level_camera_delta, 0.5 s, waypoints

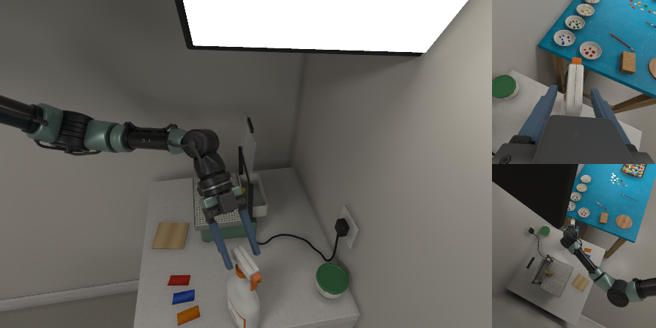R -4 517 327, 34 73 -59, -86 -1 -51, 52. Camera 777, 0 64 77, 100 -1 0

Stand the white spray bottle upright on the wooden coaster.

R508516488500500500500
